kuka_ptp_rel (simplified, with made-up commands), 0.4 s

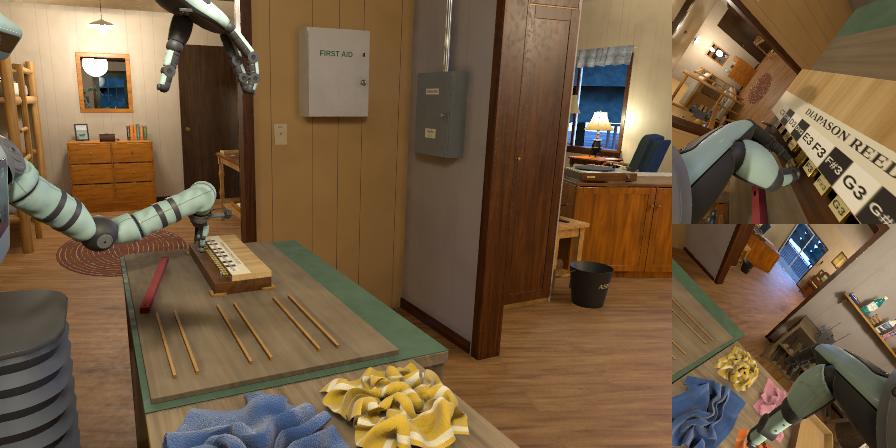R joints 28 132 3 93 154 -91 39, 379 -412 521, 0 0 -100, 100 0 0, 81, tips 13 -10 103, 18 89 104, 3 90 105. L joints 39 28 15 69 24 -123 107, 519 526 59, -6 0 -100, -6 -100 1, 2, tips 13 -29 104, 13 -49 105, 6 -38 54. Torso joints 287. Base. Camera 251 -1079 506, 40 89 -23, 91 -41 1

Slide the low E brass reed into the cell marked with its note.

R: PTP_REL {A1 0.09, A2 -0.01, A3 -0.05, A4 0.03, A5 0.00, A6 -0.03, A7 0.02}
L: PTP_REL {A1 0.29, A2 0.06, A3 -0.12, A4 -0.47, A5 -0.11, A6 0.25, A7 -0.02}
L: GRIP(5.1)
L: SET_thumb({thumb_x 0.5, thumb_y 8.1, thumb_z 2.1})
L: SET_index({index_x -0.8, index_y -8.6, index_z 2.5})
